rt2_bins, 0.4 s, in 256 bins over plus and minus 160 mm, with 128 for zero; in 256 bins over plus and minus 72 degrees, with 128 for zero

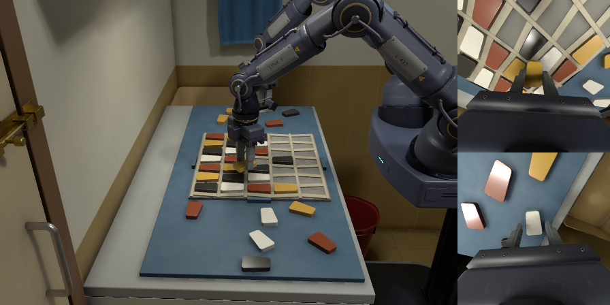R 488 -403 46, 0 0 -100, 42 -91 0, 48. L 551 90 70, 0 0 -100, -55 84 0, 35. Base. Camera 533 1101 650, 5 -88 -48, -100 -5 -2

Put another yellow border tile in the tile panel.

0 128 128 128 128 128 128 143 102 70 122 128 128 78 252 128 128 128
